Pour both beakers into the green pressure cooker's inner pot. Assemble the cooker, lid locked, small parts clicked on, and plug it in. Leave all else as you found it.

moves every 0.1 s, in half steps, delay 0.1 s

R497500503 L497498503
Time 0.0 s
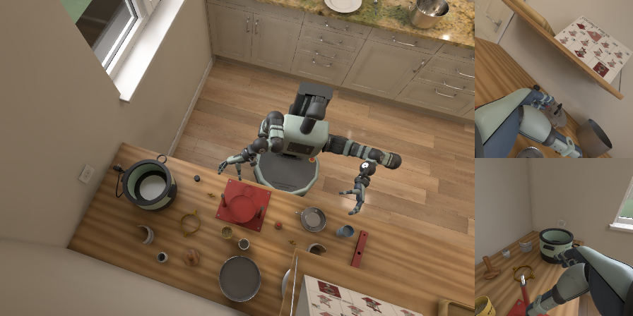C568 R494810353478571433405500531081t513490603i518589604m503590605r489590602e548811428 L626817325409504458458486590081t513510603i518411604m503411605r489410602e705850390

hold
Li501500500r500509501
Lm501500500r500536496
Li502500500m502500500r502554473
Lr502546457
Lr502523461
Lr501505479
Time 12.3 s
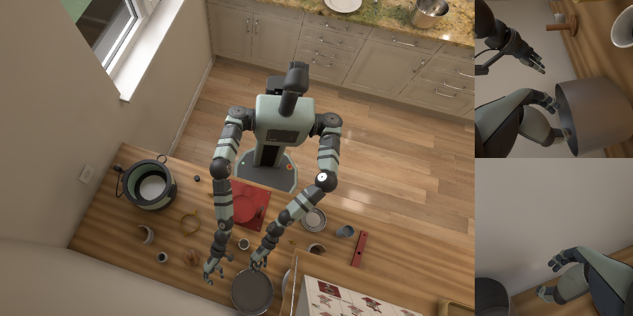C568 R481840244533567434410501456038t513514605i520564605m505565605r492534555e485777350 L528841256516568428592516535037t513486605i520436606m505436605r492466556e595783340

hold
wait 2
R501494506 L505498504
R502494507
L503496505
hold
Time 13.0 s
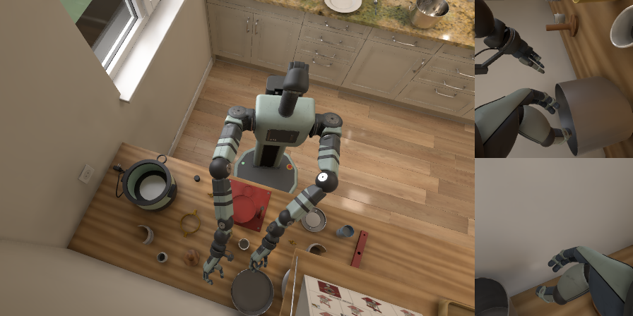C568 R481840244533567434410501456038t513514605i520564605m505565605r492534555e485776350 L528841256516568428592516535037t513486605i520436606m505436605r492466556e595783340

hold
hold
B502507500
B505521500
B508536500
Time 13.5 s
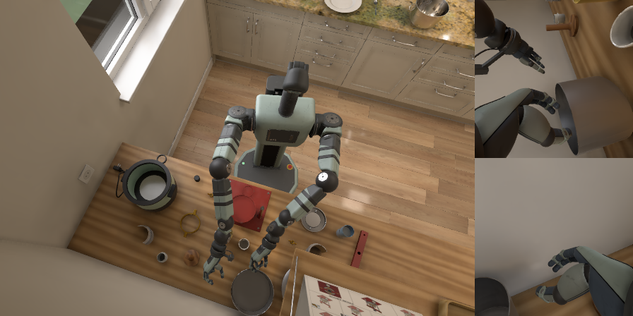C568 R481840244533567434410501456038t513514605i520564605m505565605r492534555e486776350 L529840256516568428592516535037t513486605i520436606m505436605r492466556e596783339

B510545500
B510544500
B508533500
B503516500
hold
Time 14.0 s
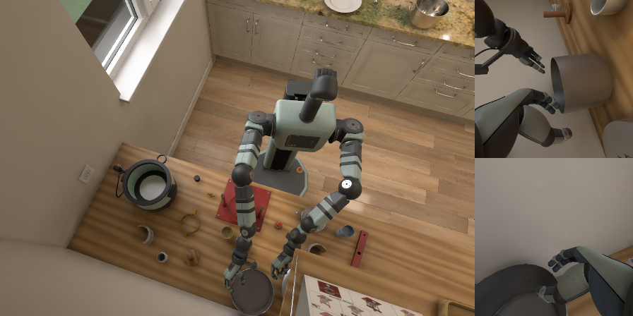C568 R505840237532568434410500456038t513514605i520564605m505565605r492534555e505776344 L552841249515568428592517535037t513486605i520436606m505436605r492466556e615783333

hold
hold
hold
hold
hold
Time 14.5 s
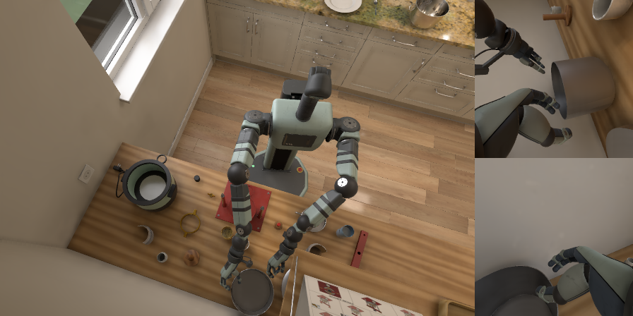C568 R501840238533567434410501456038t513514605i520564605m505565605r492534555e505776344 L548840250516568428592516535037t513486605i520436606m505436605r492466556e615782333

hold
hold
hold
hold
hold
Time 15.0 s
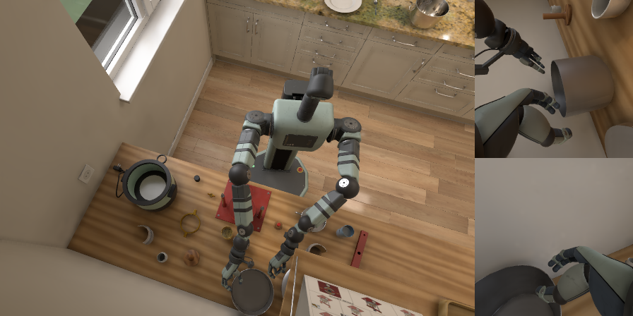C568 R501840238533567434410501456038t513514605i520564605m505565605r492534555e505776344 L548840250516568428592516535037t513486605i520436606m505436605r492466556e616782333

R506496502e504512498 L506498502e497508500
Re503516500 L503496503e499512502
Re503518503 Le499518502
R499496504e503520503 Le499520504
Re503522503 L502498504e497520503
